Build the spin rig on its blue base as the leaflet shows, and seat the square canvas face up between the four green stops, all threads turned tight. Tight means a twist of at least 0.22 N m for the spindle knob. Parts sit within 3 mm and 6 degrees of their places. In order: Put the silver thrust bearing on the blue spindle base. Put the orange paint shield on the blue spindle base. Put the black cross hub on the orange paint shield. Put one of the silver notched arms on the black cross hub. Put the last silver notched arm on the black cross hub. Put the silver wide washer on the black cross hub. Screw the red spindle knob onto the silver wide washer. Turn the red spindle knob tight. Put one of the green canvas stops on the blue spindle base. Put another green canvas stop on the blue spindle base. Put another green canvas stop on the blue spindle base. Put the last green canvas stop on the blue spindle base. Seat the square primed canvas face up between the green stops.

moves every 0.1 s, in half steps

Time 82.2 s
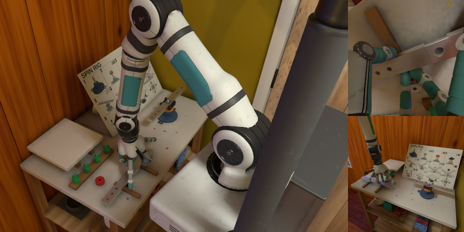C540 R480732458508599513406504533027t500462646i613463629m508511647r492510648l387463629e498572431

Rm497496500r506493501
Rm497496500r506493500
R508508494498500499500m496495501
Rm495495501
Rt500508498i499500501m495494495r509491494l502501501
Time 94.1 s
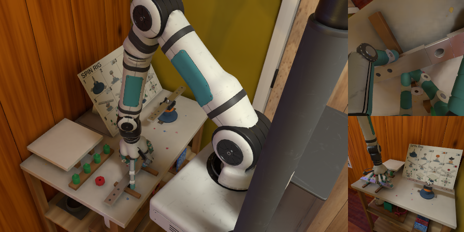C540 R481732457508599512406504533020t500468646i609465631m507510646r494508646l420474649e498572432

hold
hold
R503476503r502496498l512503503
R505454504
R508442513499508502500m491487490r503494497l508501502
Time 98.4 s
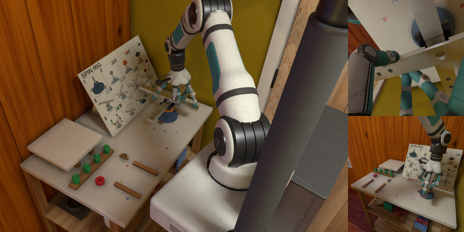C540 R523710531516598490535504594021t500470645i609465631m506512647r494510647l427477651e533582461

R501508496
R501508496
R501508498
R501508498
R501508498
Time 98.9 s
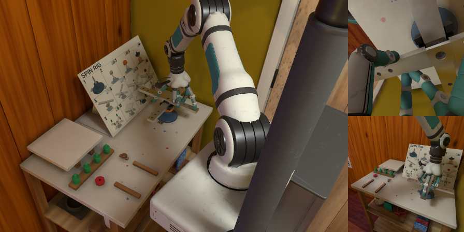C540 R523713531516598490535504594021t500470645i609465631m506512647r494510647l427477651e533584462

R501508496
R501508498
R501508498
R501508498
R501508498
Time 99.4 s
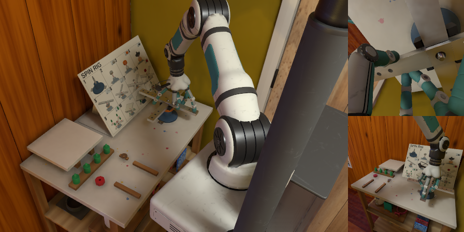C540 R523716531516598490535504594021t500470645i609465631m506512647r494510647l427477651e532586463

R501508498
R501506498
hold
Rm496491495l503500501
Rl505501501
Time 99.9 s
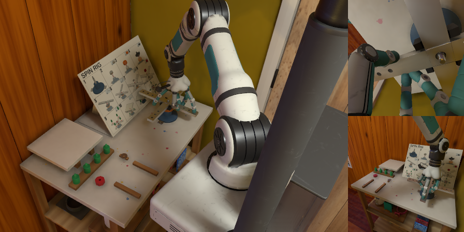C540 R523717531516598490535504594021t500470645i609465631m506512646r494510647l428477651e532587464

Rl506501501
Rt500490500m503504500r497504500l494498499
Rl489496497
Rt500490499m503504500r497504500l489496497
Rt500495500m503504500l489497496
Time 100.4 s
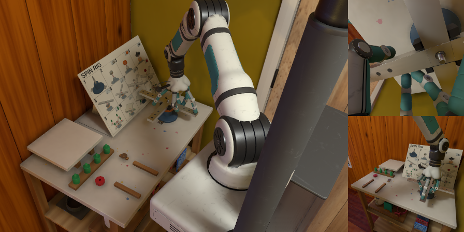C540 R523717531516598490535504594034t500460644i609465631m509515646r491514646l419474649e532587464

Rt500500501m502502500r499500500l489496495
Rt500501502m502501500l489496495
R501498498r500499500l489496495
Rt500500501l489496494
hold
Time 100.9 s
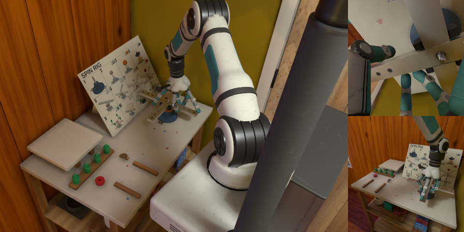C540 R523717531516598490535504594035t500460646i609465631m511517646r490513646l403469641e532587464

Rl495498496
Rm501500500l496499496
Rl495498496
Rl493498495
Rl492497494
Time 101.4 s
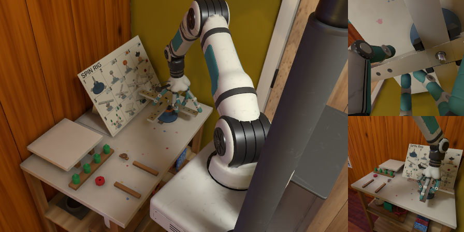C540 R523717531516598490535504594036t500460647i609465631m512517646r490513646l395466635e532587464

Rl494498495
Rl495498495
Rl496499496
hold
R503498497
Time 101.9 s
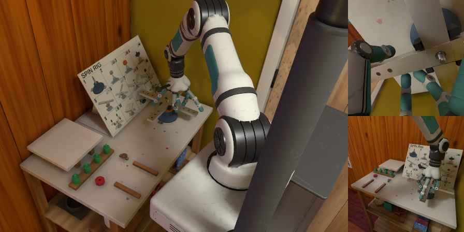C540 R523717531516598490535504594036t500460647i609465631m512517646r490513646l388464629e532587464

hold
R501494498
R501478498
R501458498
R501450498
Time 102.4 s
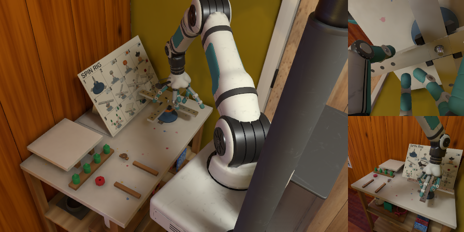C540 R523713531516598490535504594036t500460647i609465631m512517646r490513646l388464629e533584462

R501454498
R501472496
hold
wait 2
Rt500497501m502503502r498503502
Rt500486504m512516506r487517506
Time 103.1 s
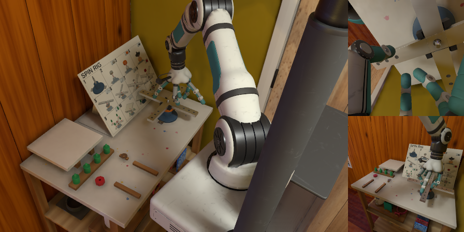C540 R523707531516598490535504594037t500459647i609465631m512517647r490514647l388464629e533581461

Rt500470504i501500500m523531507r473537507l499500500
Rt500460500i503499498m532544501r467546501
Rt500468497i502499499m530541495r473538497
Ri502499499r483523495
Rt500491497i500500501m510514494r488516494
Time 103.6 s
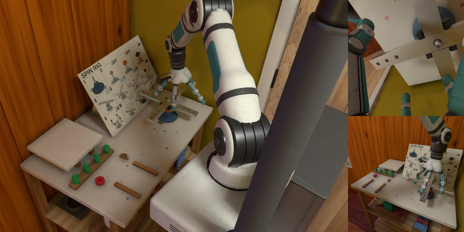C540 R523707531516598490535504594149t500415648i613463629m549567649r454563651l387464629e533581461

Rt500497499i500500501
Rm502502499
Rt500498500m501501500
Ri501500499
R492492487t500507500m497496500r502497500
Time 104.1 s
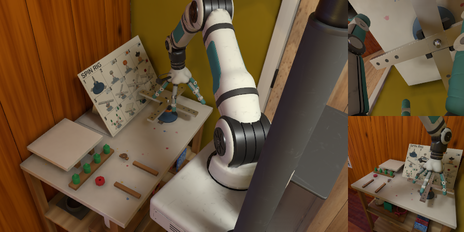C540 R523707531516598490535504594158t500410647i611464631m553573647r447572647l387464629e533581461

R476482466502500501500t500512500m495494500r504494500
R457476442503502503500t500511500m494492500r506492500
R442476423502502505500t500508500m494492500r506492500
R435480412504502506500t500506500m494492500r506492500
R431490406504502506500t500505500m494491500r506491500
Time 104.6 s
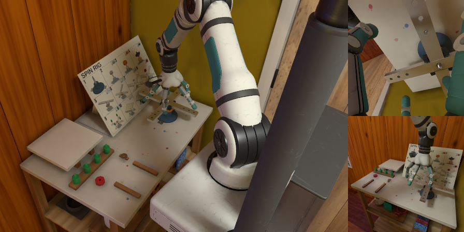C540 R511703516513599493536502593135t500425647i611464631m545561647r455562647l387464629e529570451

R430502404504502508500t500505499m494491500r507491500
R431512406502502507500t500505500m494491500r507491500
R432522409502502507500t500506500m493491500r507491500
R434530409504502508500t500507500m493491500r507491500
R436534410504502508500t500508500m493491500r507491500
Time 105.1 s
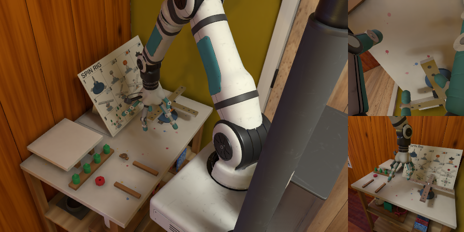C540 R493707491507600497538501593107t500434647i611464631m535548647r465548647l387464629e520563440

R435536412504502508500t500508500m493491500r507490500
R439540415502502507500t500508500m493491500r507490500
R443542421502502507500t500508500m493491497r507490496
R451540434502502505500t500509500m493490492r507490492
R463534449502502505500t500510500m493490489r507491489
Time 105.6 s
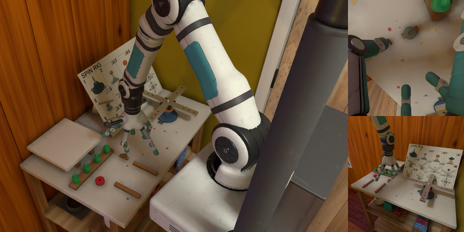C540 R477718470502600500540500592074t500447647i611464631m524534644r476533643l387464629e509566434

R476532466t500510498m494491489r506492490
R491532482t500511494m495493493r503496494
R498524495t500511490m498497496r502497496
Rt500511488m498498498r502497498
R502500501t500510491m499498499r502497499
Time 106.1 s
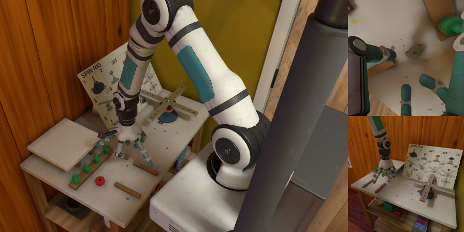C540 R473725465501600500540500592048t500465637i611464631m517524632r482525632l387464629e504570435

Rt500506498m499498499r501498499
Rt500504501i499500500m496494497r504494497l504501504
Rt500497501i502499498m500500501r500500501l500499500
Rt500500498
R504498501t500502498m501502502r499502502
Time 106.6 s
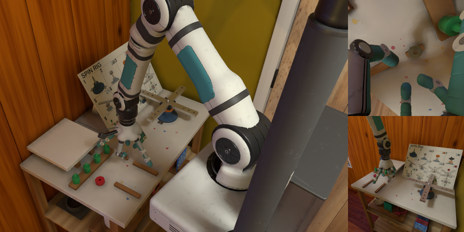C540 R473725465501600500540500592040t500469634i611464631m516522632r484522632l388463630e504570435

Rr499501500l499500499
hold
hold
R496512501
R490526503499498502500
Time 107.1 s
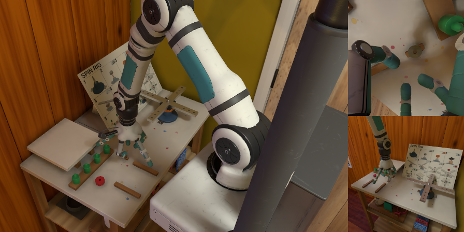C540 R473725466500600500540500592040t500472633i613463629m516522633r483523632l387463629e503571435

R488534504
R489532507
R487530506
R488530504
R490526503
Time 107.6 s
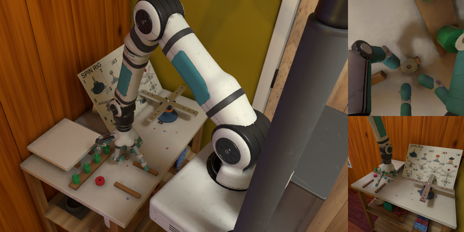C540 R469735467500600499539500592040t500472633i613463629m516522633r483523632l387463629e499579439

R494518504
R497508503i501500499
R499502502
Ri502501499
hold
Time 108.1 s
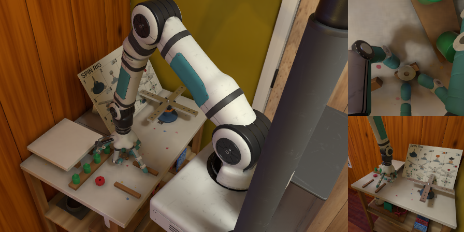C540 R468737467499600500539500592040t500472633i611463631m516522633r483523632l387463629e498581440

Rt500502500i503501498m499498500r501499500
Rt500505500i502500498m497496500r503496500
Rt500505500m497496500
R500498500500502500500t500505500m497496500r503496500
Rt500504500m497496500r503496500
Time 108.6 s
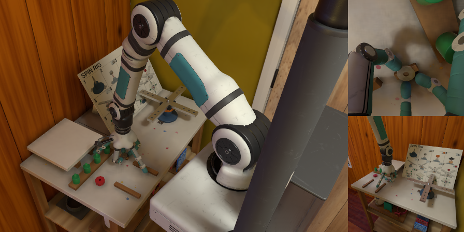C540 R468737467499600500539500592030t500478633i609463632m513518633r486519632l387463629e497581440

Rt500504500m497496500r503496500
Rt500504500m497496500r503496500
Rt500499500m500500499r503496500
Rt500501499m499498499r500500499
Rt500503497i502500498m498497497r501499498l502501502
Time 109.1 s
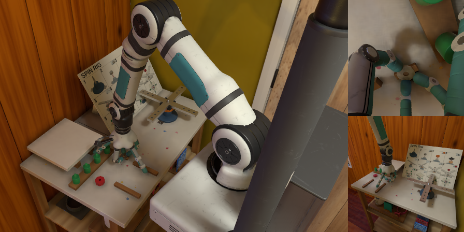C540 R468737467499600500539500592023t500479633i609463632m512516633r489515633l387463629e497581440

Rt500505497i499502501m497496497r501499498l506502505
Ri497502503
Ri496502504m498496498r501498499l506502505
Ri496502503l506502505
Ri496502503l506502505
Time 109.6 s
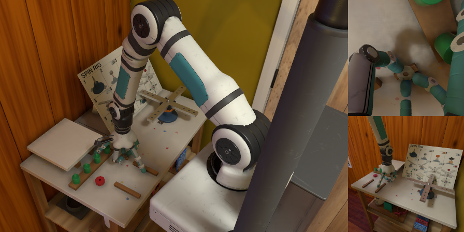C540 R468737468499600500539500592022t500481632i606465635m511516632r489515632l394465635e498581440

Ri496502503m499497499l506502504
Ri495502504l506502504
R507498498
R515476495l505502503
R523452493i498501501
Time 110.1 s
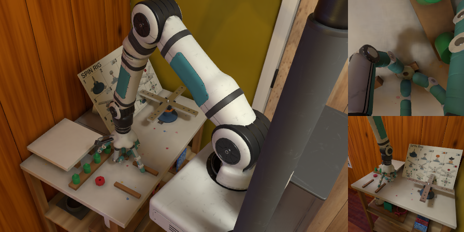C540 R468736467499600500539500592022t500481632i602466638m511515633r489515632l402468640e499579439

R530432500501500498500
R532424511501496498500t500502499i501500499r502498498l503501501
R535420533500490500500i497501502m498497498
R538418554498486499500
R544424575498480499500
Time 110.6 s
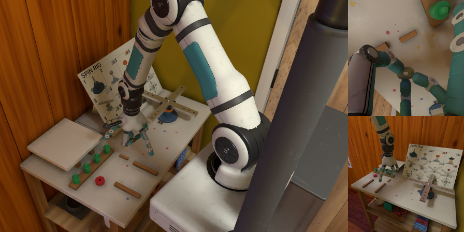C540 R477716473500600500534500594021t500482632i598468641m511515633r489515632l407470643e511565435

R549434589501476498500
R554452599501472498500
R559468605500470500500
R560490608500470500500
R559504610501470498500
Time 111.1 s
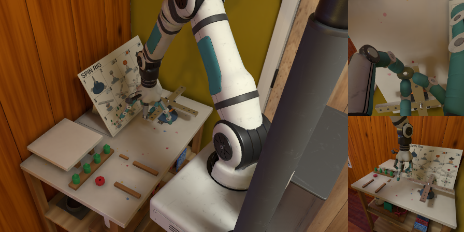C540 R491705500499600500509500600021t500481632i597468642m511515633r489515632l407470643e522564442

R559514610501468498500
R560516608500470500500
R556514602502472501500
R550510594502474501500
R542508574503478499500
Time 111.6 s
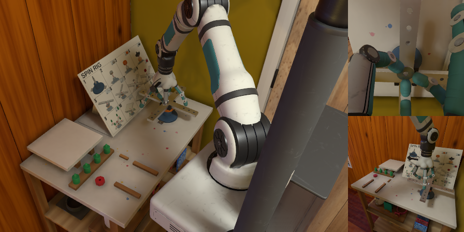C540 R505709528499600499482501598021t500481632i597468642m511515633r489515632l407470643e529577457

R532508554503484499500
R517512529502492501500
R506518513502496501500
R501514503
hold
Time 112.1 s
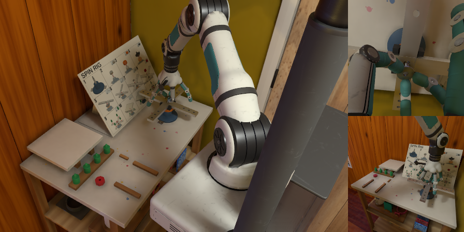C540 R510713536500600500473500596021t500481632i597468642m511515633r489515632l407470643e531584462

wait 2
Ri500501500r503498498
hold
R499498496
Rt500502499i499500500
R499498496
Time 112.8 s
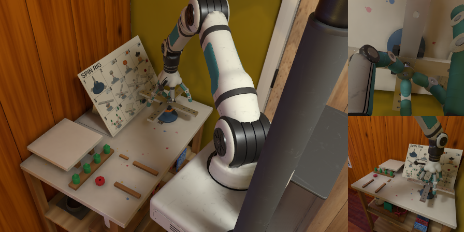C540 R510713536500600500474500596021t500481632i596469642m511515633r489515632l407470643e531583461

Ri498500501
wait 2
R500500500
R500504500
R501508498
R501510498
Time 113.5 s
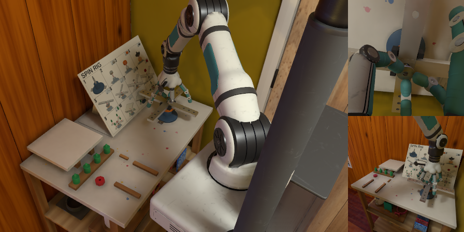C540 R509714536500600500474500596021t500481632i594469643m511515633r489515632l407470643e531584462

R501512498
R501514498
R501512498
R501510498
R501506498
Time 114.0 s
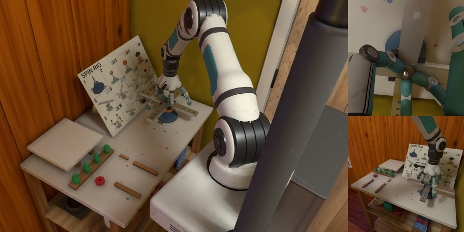C540 R509718536500600500474500596021t500481632i594469643m511515632r489515632l407470643e530587463

hold
hold
R501498498
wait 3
Rt500501499i499500500m499499499r501499499
Rt500501500i499500500m499500500r500499500
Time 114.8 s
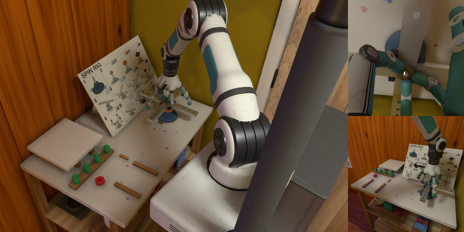C540 R509718536500600500474500596021t500481632i594469643m511515632r490515632l407470643e530587463

Rt500499500i501500500m500501500r500501500
Ri501500500m501501500r499501500
Rt500498500m501501500
Rt500498500m502502500r499502500
Rt500496500m503504500r497504500
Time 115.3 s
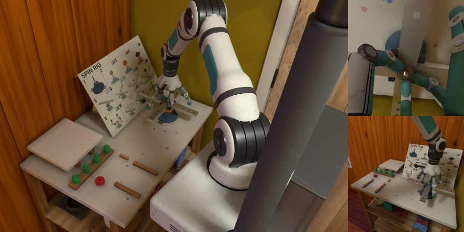C540 R509718536500600500474500596024t500479633i595469643m512516632r489516632l407470643e530587463

Rt500493500i508497495m505507500r495506500l491497495
Ri511496492l489496493
Ri511497492r497504501l488496492
Ri510497492l490497493
Ri508498493l492498494
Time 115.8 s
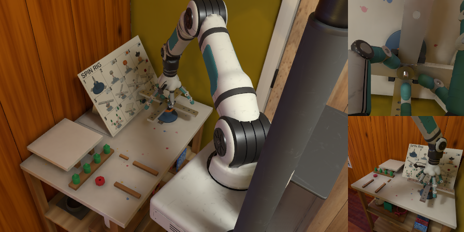C540 R509718536500600500474500596040t500472633i606465635m516523632r484522632l394466635e530587463

Ri506498495l494498495
Rl496498496
hold
hold
R501484496
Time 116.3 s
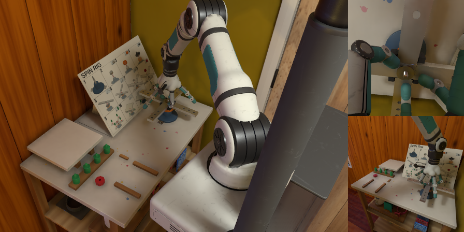C540 R509718536500600500474500596040t500472633i613463629m517523633r484523633l388463629e530587463

R501468496498500499500
R501460496
R501462496
R501476496
hold
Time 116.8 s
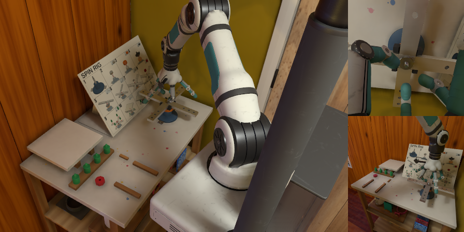C540 R509710536500600499474501596040t500472633i612463629m517523633r484523633l388463629e531582461

hold
hold
Rt500498502i499500500m501502502r499502502l501501501
Rt500485511i493502506m509512511r491513511l507503507
Rt500467516i484505512m522530517r478531517l517506513
Rt500453512i477507515m531543512r469543512l523508515
